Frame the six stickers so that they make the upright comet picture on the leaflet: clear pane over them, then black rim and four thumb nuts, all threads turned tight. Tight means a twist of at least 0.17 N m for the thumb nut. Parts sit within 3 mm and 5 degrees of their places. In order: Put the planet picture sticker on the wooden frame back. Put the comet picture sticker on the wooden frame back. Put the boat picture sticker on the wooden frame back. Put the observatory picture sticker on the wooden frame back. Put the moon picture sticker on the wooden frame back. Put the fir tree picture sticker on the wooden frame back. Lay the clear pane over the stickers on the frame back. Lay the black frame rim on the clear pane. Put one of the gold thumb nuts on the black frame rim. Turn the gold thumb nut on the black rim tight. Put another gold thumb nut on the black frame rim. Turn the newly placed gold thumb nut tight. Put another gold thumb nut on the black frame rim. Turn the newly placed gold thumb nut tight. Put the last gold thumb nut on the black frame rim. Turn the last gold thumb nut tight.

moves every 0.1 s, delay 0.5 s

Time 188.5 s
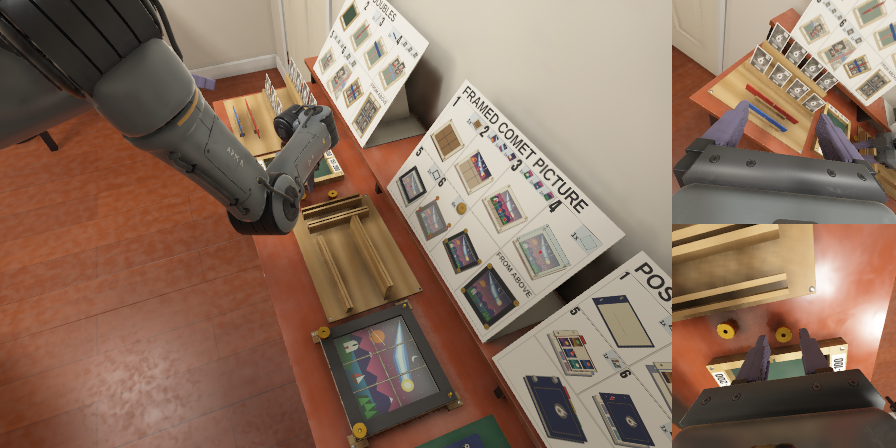C552 R475698432500600500406500466042e471621353 L409661501576553538560466428094e299603430

R501512499
R502512499
R502509499500500500474
R500505500
hold
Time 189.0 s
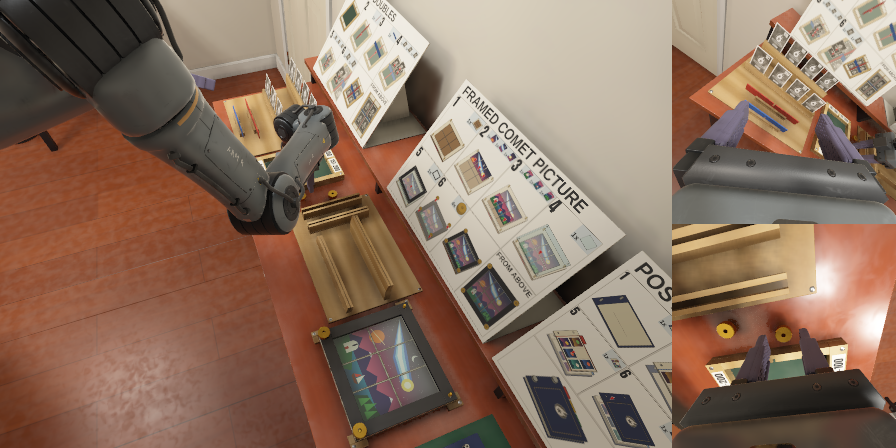C552 R475698432500600500406500465042e472621353 L409661501576553538560466428094e299603430

hold
hold
hold
R500499500
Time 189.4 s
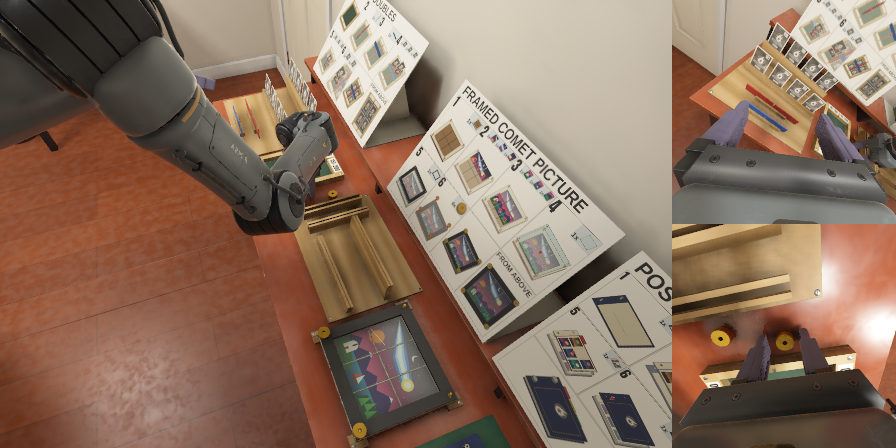C552 R476703431500600500406500465042e473620353 L409661501576553538560466428094e299603430

R500495499500497500500
R500489499500494500500
R502480496500490500500
R505474494500486501500
R506475492500486501500
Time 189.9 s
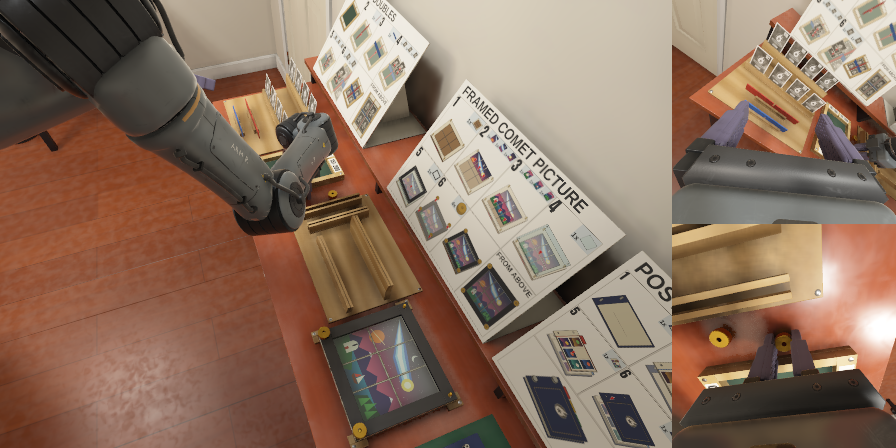C552 R476703431500600500406500465023e474620353 L409661501576553538560466428094e299603430

R507478493500488500500e472508503
R508480491500488499500e441514504
R510484481499486500500e434511503
R517486470499484499500e445505501
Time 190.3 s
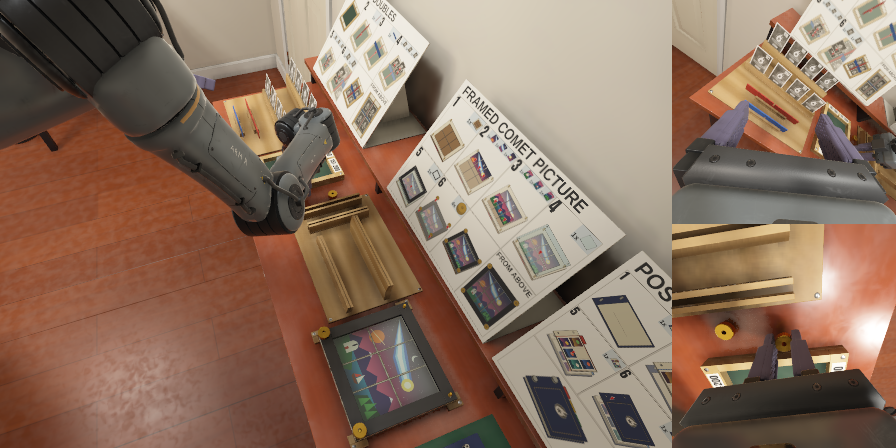C552 R476698430500600500410500457023e473621352 L409661501576553538560466428094e299603430

R525491460499483499500e463503494
R530497454499482499500e477503488
R530499453499482499500e485502485
R530500453499482499500e489502486
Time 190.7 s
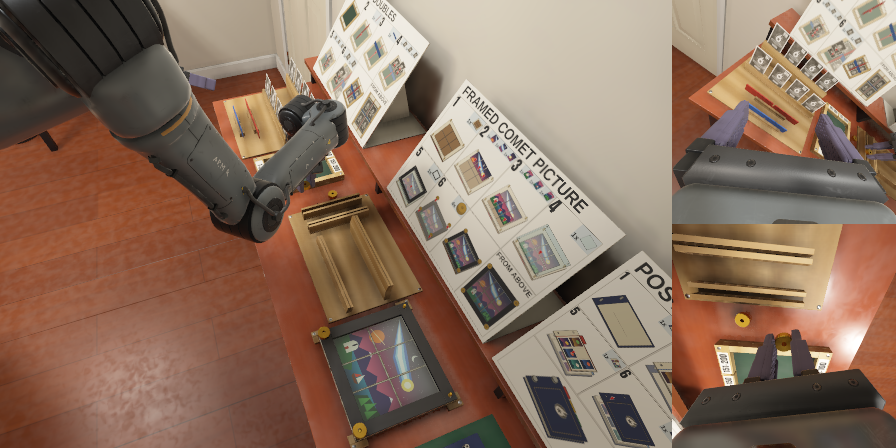C552 R480687426499600501422500437023e453625354 L409661501576553538560466428094e299603430

R530500455500482500500e492501488
R529500455500482500500e495501490
R529499455500482499500e498501492
R530500455499482499500e501501495
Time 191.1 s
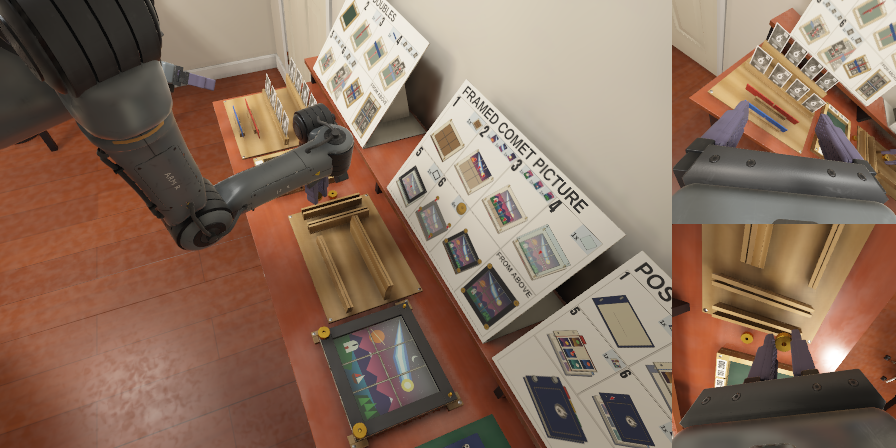C552 R489684411499600501439500421023e442626351 L409661501576553538560466428094e299603430

R530500454499482500500e504501497
R531499454500482500500e507500498
R531499455500481499500e514500500
R531500455500481499500e518501499
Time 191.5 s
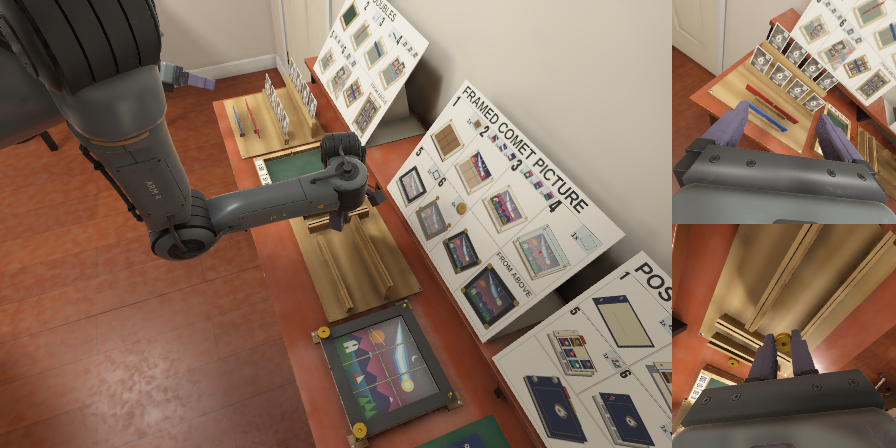C552 R503684391499600501463500407023e438626347 L409661501576553538560466428094e299603430

R529500456500482500500e521501497
R526501460500482500500e522500493
R519506472499481499500e518501485
R512510483499482499500e513501480
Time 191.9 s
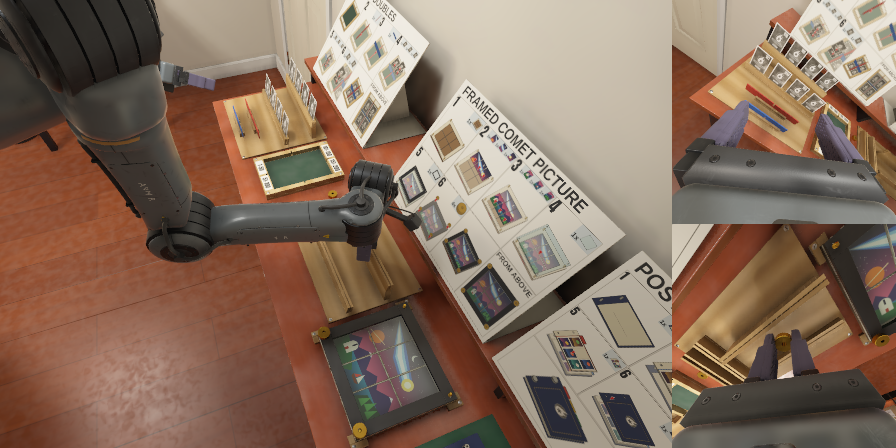C552 R518684368499600500493500400023e442626346 L409661501576553538560466428094e299603430

R505513492500483500500
R501514498500484500500
R500512500500487500500
R500508500501492500500
